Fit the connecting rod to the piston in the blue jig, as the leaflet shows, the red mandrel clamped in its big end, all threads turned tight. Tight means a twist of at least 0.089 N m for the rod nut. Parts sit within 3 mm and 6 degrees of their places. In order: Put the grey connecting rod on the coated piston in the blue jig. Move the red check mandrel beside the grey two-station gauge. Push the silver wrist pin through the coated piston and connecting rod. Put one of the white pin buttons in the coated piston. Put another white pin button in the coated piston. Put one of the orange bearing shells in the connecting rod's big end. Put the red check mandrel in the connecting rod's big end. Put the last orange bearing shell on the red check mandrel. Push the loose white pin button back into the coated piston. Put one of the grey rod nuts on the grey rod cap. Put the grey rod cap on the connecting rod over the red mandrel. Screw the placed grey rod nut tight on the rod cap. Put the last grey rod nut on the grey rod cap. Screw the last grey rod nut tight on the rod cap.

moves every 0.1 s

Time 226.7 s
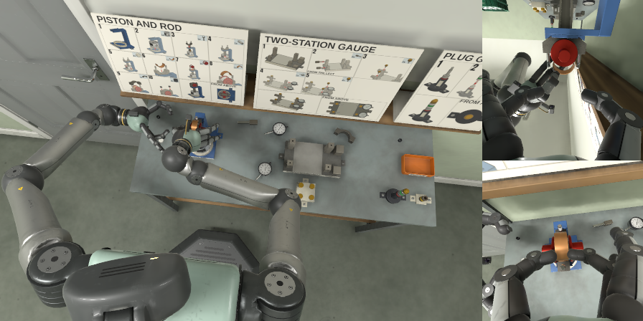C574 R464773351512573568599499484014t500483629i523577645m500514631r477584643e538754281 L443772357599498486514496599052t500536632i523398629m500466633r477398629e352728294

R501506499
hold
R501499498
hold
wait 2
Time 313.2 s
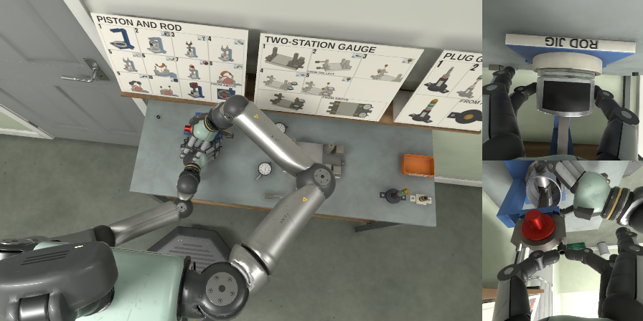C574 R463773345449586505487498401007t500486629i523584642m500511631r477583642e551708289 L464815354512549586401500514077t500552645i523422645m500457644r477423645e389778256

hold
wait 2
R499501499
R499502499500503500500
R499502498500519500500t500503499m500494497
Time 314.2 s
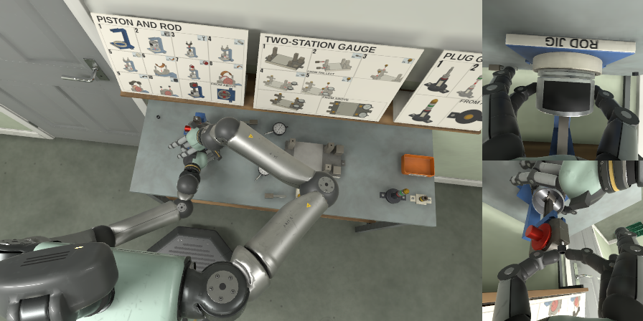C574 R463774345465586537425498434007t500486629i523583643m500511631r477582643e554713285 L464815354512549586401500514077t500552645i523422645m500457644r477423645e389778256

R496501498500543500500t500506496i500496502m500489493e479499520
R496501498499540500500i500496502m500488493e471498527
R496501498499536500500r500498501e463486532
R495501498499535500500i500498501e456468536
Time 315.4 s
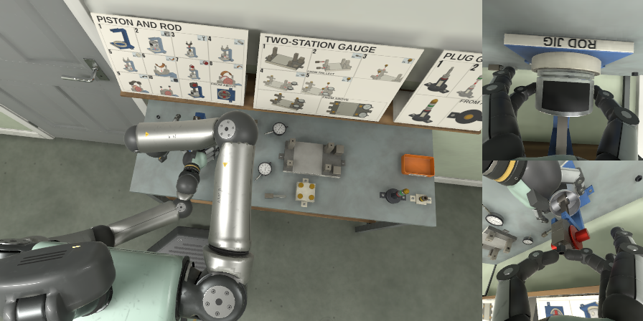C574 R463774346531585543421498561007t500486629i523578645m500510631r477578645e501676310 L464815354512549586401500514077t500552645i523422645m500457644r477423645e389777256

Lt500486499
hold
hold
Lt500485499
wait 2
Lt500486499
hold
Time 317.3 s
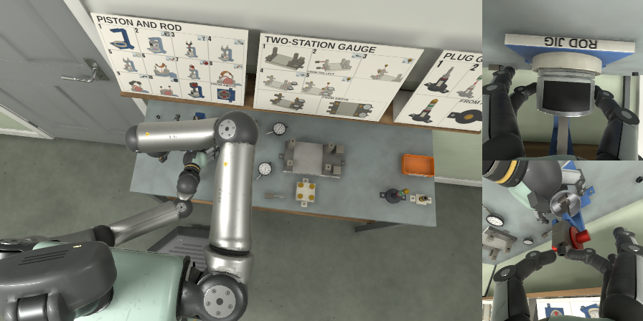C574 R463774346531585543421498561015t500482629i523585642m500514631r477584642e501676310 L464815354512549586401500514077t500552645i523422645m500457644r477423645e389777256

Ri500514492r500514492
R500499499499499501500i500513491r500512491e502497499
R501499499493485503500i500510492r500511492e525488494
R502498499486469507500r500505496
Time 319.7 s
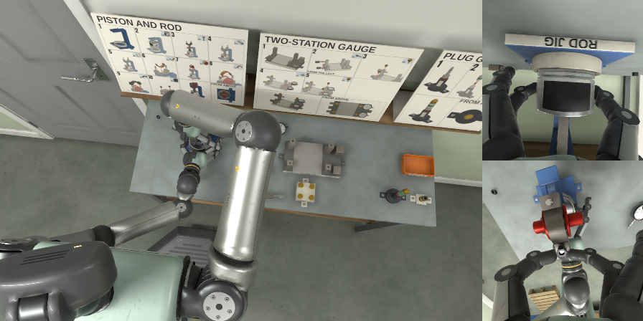C574 R464774346500600500598500481015t500483629i523602629m500515631r477602629e512662304 L464815354512549586401500514077t500552645i523422645m500457644r477423645e389778256

R499499500500454500500
R499499500501455500500e499502501
R499499499501464500500 Lt500486500
R500499498500483500500
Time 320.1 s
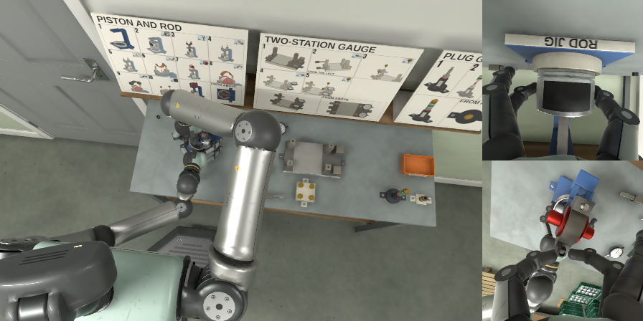C574 R464775346500600500594500535015t500483629i523602629m500515631r477602629e512662304 L464815354512549586401500514077t500552644i523422645m500457644r477423645e389778256

hold
Lt500485499
hold
hold
Lt500486500
hold
hold
Lt500485499
hold
hold
Lt500486500
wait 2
Lt500485499
Rt500501500m500498500
Rt500505500m500495500
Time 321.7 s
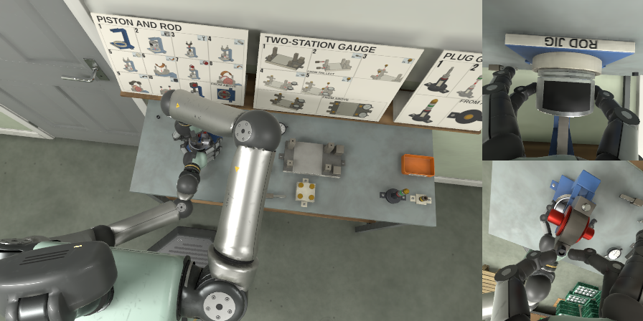C574 R464774346500600500592500538014t500483629i523602629m500515631r477602629e512661304 L464815354512549586401500514077t500552644i523422645m500457644r477423645e389778256

Rm500495500 Lt500486500
Rm500495500
Rt500499500
Rt500501499i500499501m500496498 Lt500485499
Rt500502498i500497503m500494496r500497502
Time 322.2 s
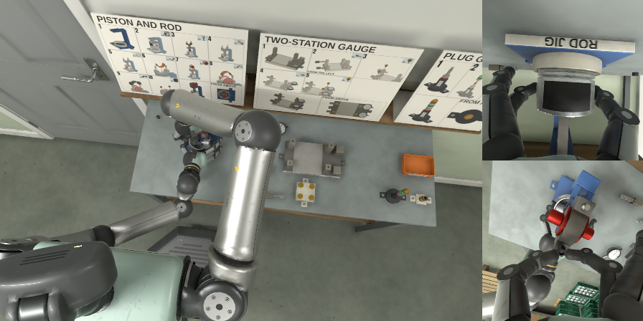C574 R464774346500600500592500538008t500485629i523602629m500511631r477602630e512661304 L464815354512549586401500514077t500552645i523422645m500457644r477423645e389778256

Rt500504498i500495504r500496503
Ri500494505r500496504 Lt500486500
Ri500494505m500494497r500494505
R499499499500502500500i500494504m500493497r500494505
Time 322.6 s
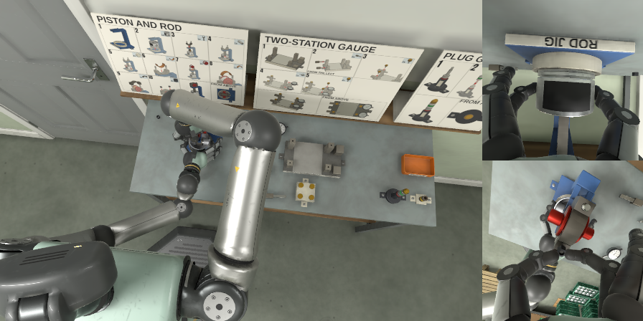C574 R464774346500600500593500538007t500486629i523596634m500511631r477596634e512661304 L464815354512549586401500514077t500552645i523422645m500457644r477423645e389778256

R499499499500521500500t500505497i500493505m500492496r500494505 Lt500485499
R499500498500543500500i500493504r500495503
R499500498500553500500t500506497i500493504m500491495
R499500498500555500500i500493504m500490495r500497502 Lt500486500
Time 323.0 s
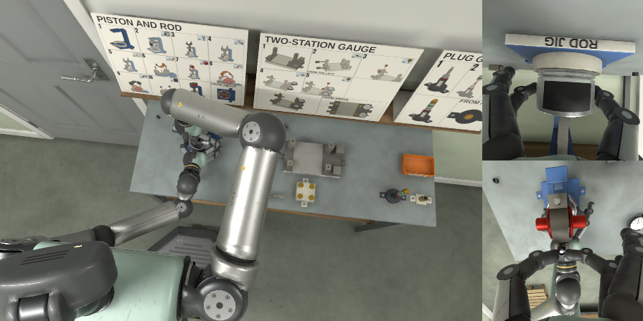C574 R464774346500600500597500477007t500486629i523588640m500510631r477590639e515665305 L464815354512549586401500514077t500552644i523422645m500457644r477423645e389778256

R499500498500555500500t500507496i500494503m500489494r500494504
R499500498499556500500i500495503r500493504
R499500498499556500500i500495503r500495503 Lt500485499
R499500499500555500500
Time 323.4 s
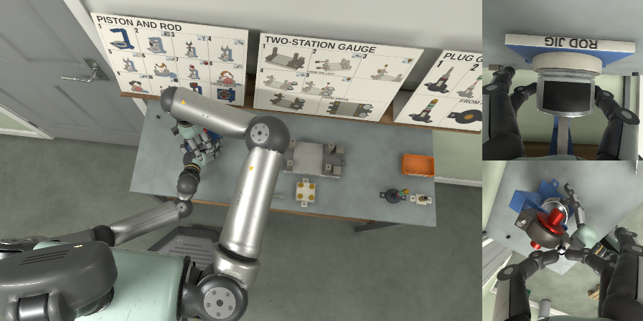C574 R464774345500600500548500412007t500486629i523582643m500510631r477584642e518672306 L464815354512549586401500514077t500552645i523422645m500457644r477423645e389778256

R499500499500555500500i500495502r500497501
R499500499500556500500e501506501 Lt500486500
R499500499499555500500e497500501
R499500499499555500500r500496502e497500501
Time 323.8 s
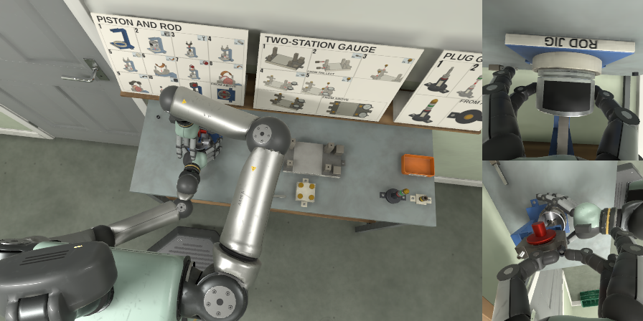C574 R463774345501600500466500406007t500486629i523577645m500511631r477581644e519675307 L464815354512549586401500514077t500552645i523422645m500457644r477423645e389778256

R499500499500556501500e497500501 Lt500485499
R499500499500555500500
R499500499500555500500e497501501
R499500499500556501500e499499500 Lt500486500
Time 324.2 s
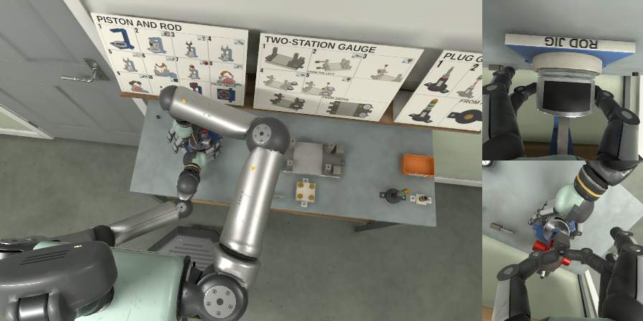C574 R463774346501600500408501462007t500486629i523577645m500511631r477578645e519676307 L464815354512549586401500514077t500552644i523422645m500457644r477423645e389778256

R499500500500556501500e499499500
R499500500499555501500
R499500500499555500500e498501501 Lt500485499
R500500500500553500500e497500501
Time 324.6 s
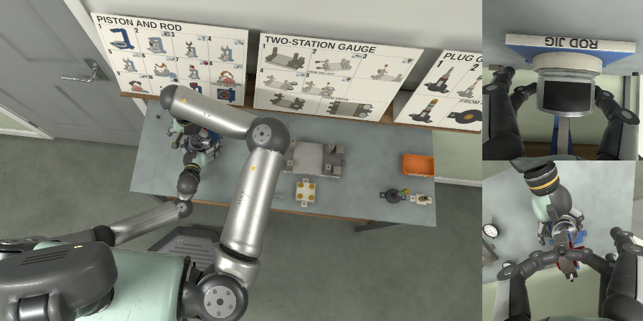C574 R463774346500600500406500534007t500486629i523577645m500511631r477578645e519676307 L464815354512549586401500514077t500552645i523422645m500457644r477423645e389778256

R499500499500534500500
R499500499500513500500 Lt500486500
hold
hold
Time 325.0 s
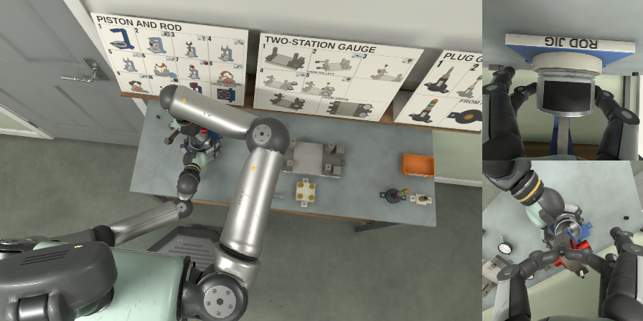C574 R463774346501600500421500561007t500486629i523577645m500511631r477578645e519676307 L464815354512549586401500514077t500552645i523422645m500457644r477423645e389778256

Lt500485499
hold
Rt500506497m500490495
Rt500503499m500495498 Lt500486500
Rt500499500m500499500
Rm500501500
Rt500499500 Lt500485499
Rt500498500m500502500
Rt500497500i500503499m500504500r500503499
Rt500496500m500504500 Lt500486500
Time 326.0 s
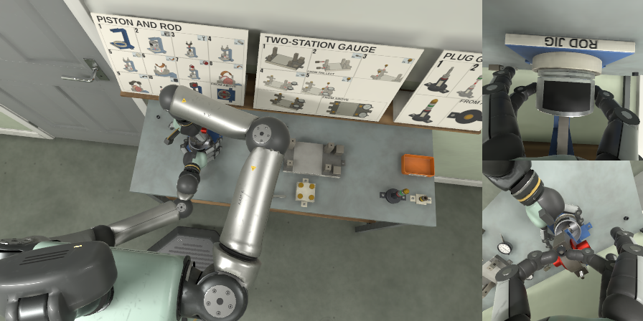C574 R463775346501600500421500561012t500484629i523579644m500513631r477579645e519677307 L464815354512549586401500514077t500552644i523422645m500457644r477423645e389778256

Rt500498500i500508496r500508496
Rt500501500i500515492r500512493
Rt500501500i500517490r500513492 Lt500485499
Ri500515490r500512492
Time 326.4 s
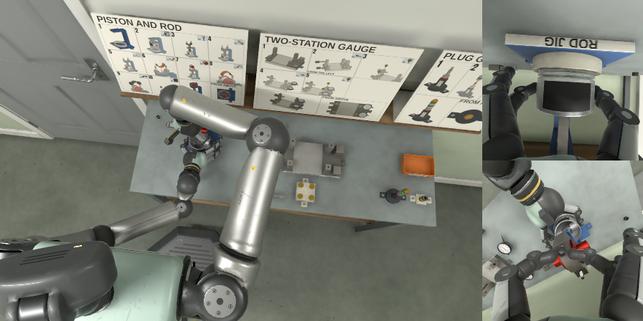C574 R463775346501600500420500561015t500483629i523594636m500515631r477592638e519677307 L464815354512549586401500514077t500552645i523422645m500457644r477423645e389778256

Ri500510492r500510492
R500499499500485500500r500509493 Lt500486500
R500499498500464500500i500504497
R499499498501452500500e494487499
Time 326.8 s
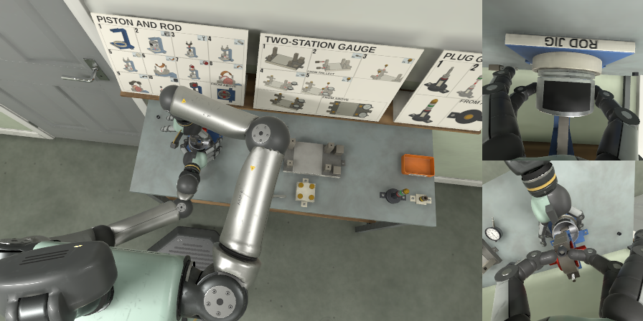C574 R463775346500600500408500538015t500483629i523601630m500515631r477601631e519675307 L464815354512549586401500514077t500552645i523422645m500457644r477423645e389778256

R499499498501450500500i500501499 Lt500485499
R499499498501450500500r500501499
R499499498500450499500
R500499499500450499500e491486498 Lt500486500
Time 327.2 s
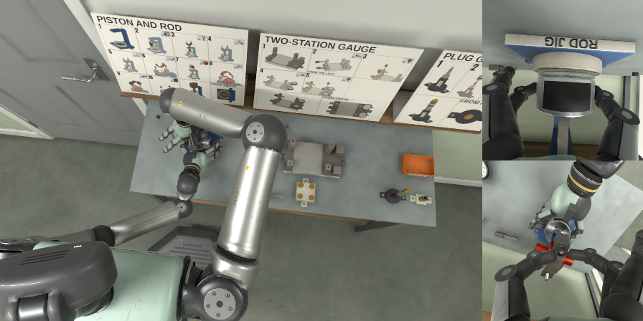C574 R463775345500600500407500464015t500483629i523602629m500515631r477602629e516670306 L464815354512549586401500514077t500552644i523422645m500457644r477423645e389777256

R499499499500450500500
R499499498501450500500
R500499498501450500500 Lt500485499
R501499498500450500500
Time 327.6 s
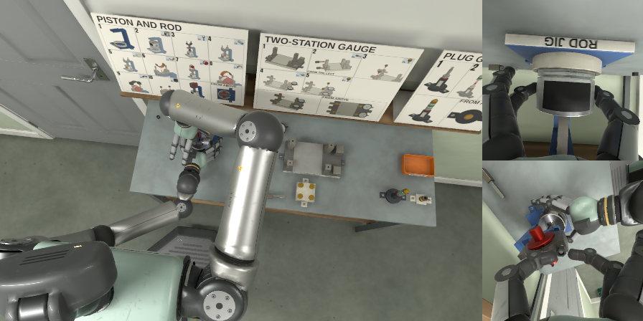C574 R463775345500600500466500406015t500483629i523602629m500515631r477603629e514664305 L464815354512549586401500514077t500552645i523422645m500457644r477423645e389778256

R501499499500450499500e494494499
R500499499501450499500 Lt500486500
R499499499501449500500e499499500
R500499499500450500500e501503501
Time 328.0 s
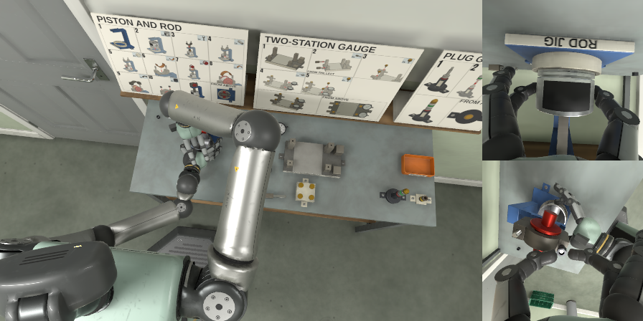C574 R463775345500600500541500409015t500483629i523602629m500515631r477603629e512661304 L464815354512549586401500514077t500552645i523422645m500457644r477423645e389778256

R501499499500450500500e501503501 Lt500485499
R500499499501450500500e499501501
R499499499501450500500e499501501
R499499500501450499500e500503501 Lt500486500
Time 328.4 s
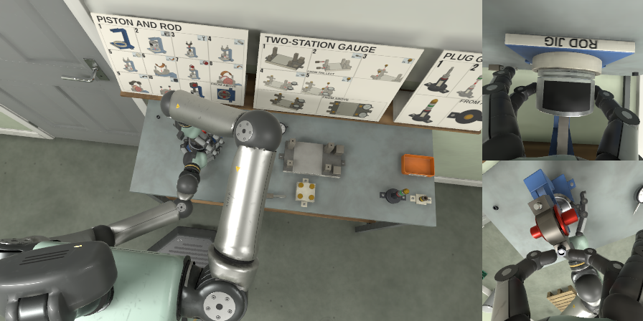C574 R464775345500600500592500462015t500483629i523602629m500515631r477603629e512662304 L464815354512549586401500514077t500552644i523422645m500457644r477423645e389777256

R500499500500450499500e499502501
R500499499500450500500e499502501
R499499499500450500500e498499500 Lt500485499
R499500499500465500500
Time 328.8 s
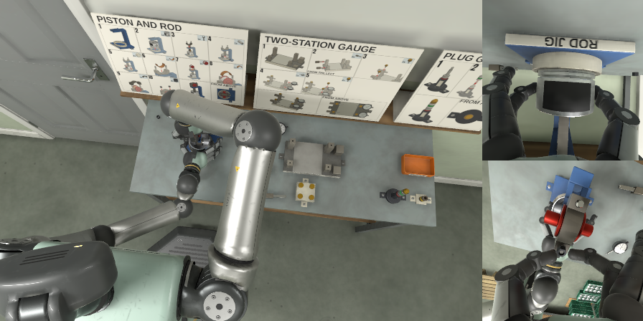C574 R464775346500600500595500533015t500483629i523602629m500515631r477603629e512662304 L464815354512549586401500514077t500552644i523422645m500457644r477423645e389778256

R499499499501485500500
Lt500486500
hold
hold
Lt500485499
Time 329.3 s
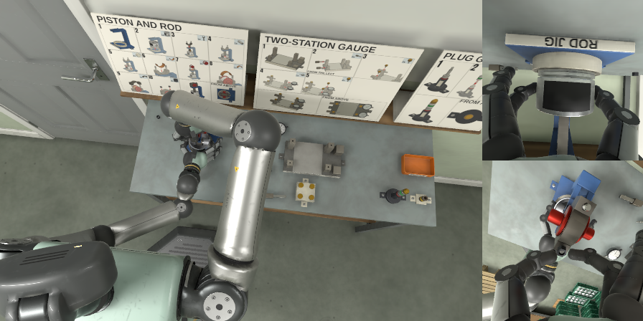C574 R464775346500600500592500538015t500483629i523602629m500515631r477603629e512661304 L464815354512549586401500514077t500552644i523422645m500457644r477423645e389778256

hold
hold
Lt500486500
hold
hold
Lt500485499
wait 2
Lt500486500
Rt500501500m500498500
R500499499t500505500m500495500
Rm500495500 Lt500485500
Rm500495500
Rt500499500m500495500
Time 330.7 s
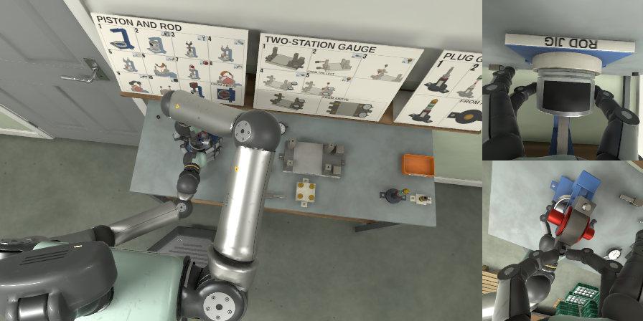C574 R464774346500600501592500538008t500486629i523602629m500511631r477603629e512661304 L464815354512549586401500514077t500552645i523422645m500457644r477423645e389778256

R500499499t500501499m500497498r500499501
R500499499500502500500t500502498i500496504m500495496r500496503
R499500499499521500500t500503498i500495505r500495505
R499500498499543500500t500505497i500494505m500494497r500494505
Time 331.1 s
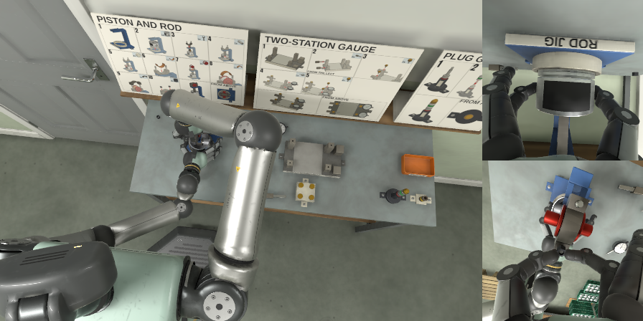C574 R464774346500600500597500526007t500485629i523600631m500510630r477600632e512662304 L464815354512549586401500514077t500552645i523422645m500457644r477423645e389778256

R499499498500553500500r500494505
R500499498500555500500i500496503m500493497r500494505
R500500499500555500500t500506497i500494504m500492496r500494505
R499500499500555500500i500493505m500491495
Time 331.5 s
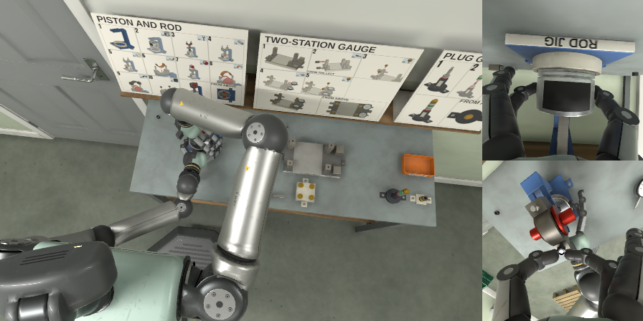C574 R464774345500600500579500438007t500486629i523593637m500510631r477593637e517669305 L464815354512549586401500514077t500552645i523422645m500457644r477423645e389778256

R499500499500555500500e505512502
R499500499499555500500t500507496i500493504m500490494
R499500499499555500500i500494504r500498501
R499500499500555500500i500494503
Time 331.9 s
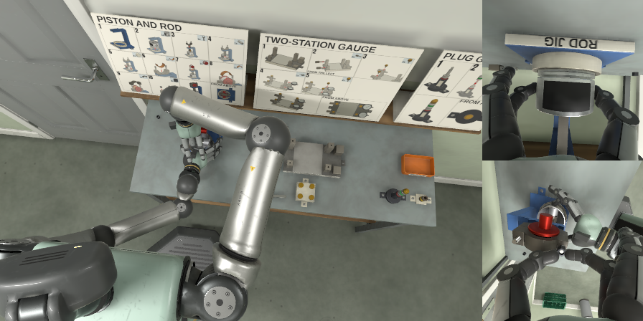C574 R464774345501600500508500400007t500486629i523586641m500510631r477590639e519674306 L464815354512549586401500514077t500552645i523422645m500457644r477423645e389778256

R499500499500555500500i500494503r500498501e500504501
R499500499500556501500i500497502r500496502e500500500
R499500499500556500500i500496502r500495503e498498500
R499500499499555500500e498502501
